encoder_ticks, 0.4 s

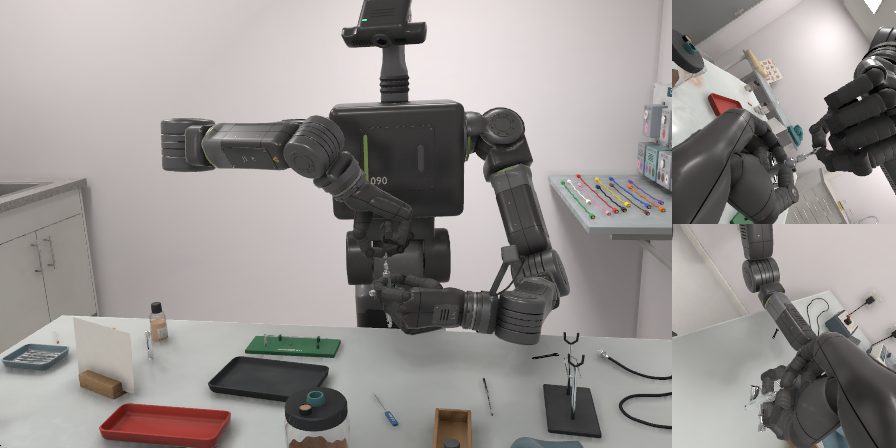R joints 98 32 -93 88 129 -68 -58, 438 -39 207, -1 5 -100, -30 95 5, 0, tips 18 37 106, 19 54 108, 6 45 63, -10 42 56, -22 42 51. L joints 33 10 -27 74 118 -72 14, 433 -49 172, -67 -72 18, -73 68 0, 0, tips 18 -35 106, 19 -54 108, 7 -45 63, -10 -43 56, -22 -42 51. Torso joints 369. Base. Camera 1378 -68 502, -97 -5 -24, -4 100 -4
3160,2414,993,3048,3515,1275,1387,0,18,37,106,19,54,108,6,45,63,-10,42,56,-22,42,51,2427,2160,1743,2890,3386,1233,2211,0,18,-35,106,19,-54,108,7,-45,63,-10,-43,56,-22,-42,51,369,0,0,2048

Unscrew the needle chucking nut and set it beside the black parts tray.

3135,2277,1026,2851,3568,991,1046,0,18,42,103,19,49,106,6,45,63,-11,43,55,-21,41,51,2427,2161,1743,2893,3386,1234,2214,0,21,-55,94,24,-34,90,7,-45,63,-10,-42,57,-22,-42,51,368,0,0,2048
